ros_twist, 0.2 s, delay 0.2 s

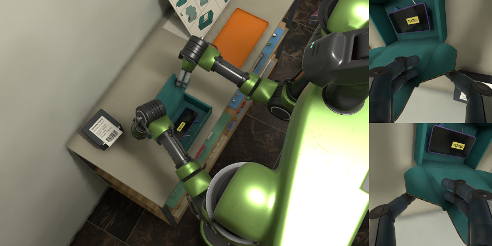R 520 -196 968, 13 37 -92, -30 90 32, 35, tips 0 -25 145, 12 26 146, -12 28 146. L 518 29 969, 13 -37 -92, 28 90 -33, 35, tips 0 26 144, 12 -26 146, -12 -28 146. Base. Camera 83 360 2325, 23 -28 -93, -84 -54 -5

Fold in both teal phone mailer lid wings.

right_twist: {linear: {x: -0.017, y: 0.016, z: -0.004}, angular: {x: -0.07, y: -0.01, z: -0.51}}
right_gripper: {position: 0.000}
right_thumb: {thumb_x: 0.000, thumb_y: 0.020, thumb_z: 0.000}
right_index: {index_x: 0.000, index_y: -0.026, index_z: -0.002}
right_middle: {middle_x: 0.000, middle_y: -0.025, middle_z: -0.002}
left_twist: {linear: {x: -0.012, y: -0.018, z: -0.006}, angular: {x: 0.04, y: -0.02, z: 0.53}}
left_gripper: {position: 0.000}
left_thumb: {thumb_x: 0.000, thumb_y: -0.028, thumb_z: -0.007}
left_index: {index_x: 0.000, index_y: 0.032, index_z: -0.008}
left_middle: {middle_x: 0.000, middle_y: 0.032, middle_z: -0.008}
cmd_vel: {linear: {x: 0.000, y: 0.000}, angular: {z: 0.00}}
